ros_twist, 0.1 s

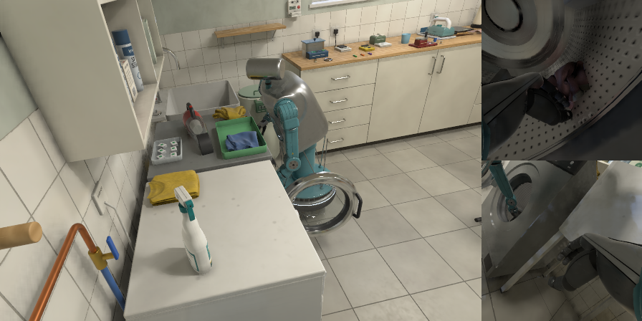R 241 -323 491, 38 28 -88, 72 51 47, 40, tips 15 20 125, 21 74 126, 4 74 125. L 497 257 231, 7 0 -100, -99 -7 -7, 7, tips 15 -32 125, 21 -55 126, 4 -55 126. Base. Camera 616 1651 1555, -9 -84 -53, -98 17 -10

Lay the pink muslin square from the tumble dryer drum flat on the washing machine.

right_twist: {linear: {x: 0.000, y: 0.000, z: 0.000}, angular: {x: 0.00, y: 0.00, z: 0.00}}
right_gripper: {position: 0.040}
right_thumb: {thumb_x: 0.000, thumb_y: 0.000, thumb_z: 0.000}
right_index: {index_x: 0.000, index_y: 0.000, index_z: 0.000}
right_middle: {middle_x: 0.000, middle_y: 0.000, middle_z: 0.000}
left_twist: {linear: {x: 0.000, y: 0.000, z: 0.000}, angular: {x: 0.00, y: 0.00, z: 0.00}}
left_gripper: {position: 0.000}
left_thumb: {thumb_x: 0.000, thumb_y: -0.014, thumb_z: 0.000}
left_index: {index_x: 0.000, index_y: 0.021, index_z: -0.003}
left_middle: {middle_x: 0.000, middle_y: 0.024, middle_z: 0.000}
cmd_vel: {linear: {x: 0.000, y: 0.000}, angular: {z: 0.00}}
